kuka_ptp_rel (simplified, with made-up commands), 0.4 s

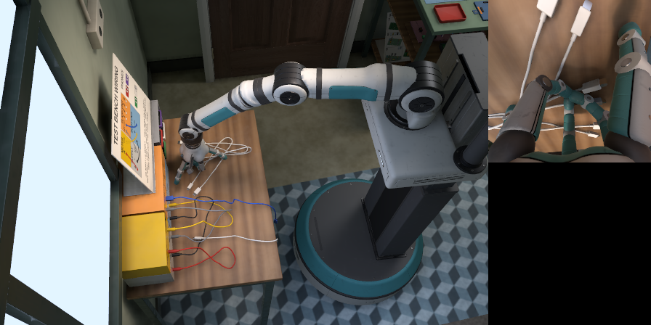R joints 11 88 47 1 45 53, 718 -131 784, 0 1 -100, 42 -91 -1, 0, tips 0 -7 135, 101 -33 138, 6 2 132, -5 5 136, -102 -33 137. Torso joints 849. Base. Camera 628 781 2360, -5 -49 -87, -99 11 0

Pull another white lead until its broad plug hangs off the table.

PTP_REL {A1 0.03, A2 -4.25, A3 4.46, A4 -0.01, A5 0.09, A6 -0.01}
GRIP(1.5)
SET_index({index_x -4.3, index_y 1.2, index_z 2.2})
SET_little({little_x 2.3, little_y 0.8, little_z 1.6})
